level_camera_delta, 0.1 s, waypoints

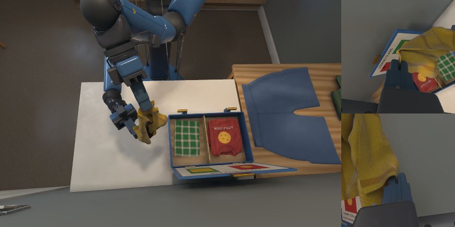R -78 613 125, 54 -37 -76, -81 0 -58, 2. L -35 418 160, 37 68 -64, -34 74 59, 2. Base. Camera 947, 7 95 31, 100 -7 0

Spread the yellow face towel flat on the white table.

R500501500499500499498 L500500500500500500498 B500499500
